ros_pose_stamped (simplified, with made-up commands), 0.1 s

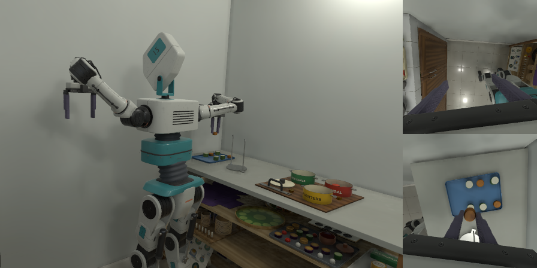R 172 -664 220, 0 -1 -100, -47 -88 0, 35. L 331 340 362, 0 0 -100, 0 -100 0, 128. Base. Camera -1035 1160 527, 58 -80 -15, -80 -60 6
right_pose: {position: {x: 0.1720, y: -0.6644, z: 0.2202}, orientation: {x: 0.971, y: -0.241, z: 0.002, w: 0.002}}
right_gripper: {position: 0.0355}
left_pose: {position: {x: 0.3306, y: 0.3398, z: 0.3623}, orientation: {x: -1.000, y: 0.000, z: 0.000, w: 0.000}}
left_gripper: {position: 0.1280}
base: {forward: 0.0000, left: 0.0000, turn_left: 0.000}

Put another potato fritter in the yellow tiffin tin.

right_pose: {position: {x: 0.1642, y: -0.6631, z: 0.2542}, orientation: {x: 0.979, y: -0.203, z: -0.002, w: 0.000}}
right_gripper: {position: 0.0350}
left_pose: {position: {x: 0.3308, y: 0.3397, z: 0.3618}, orientation: {x: -1.000, y: 0.000, z: 0.000, w: 0.000}}
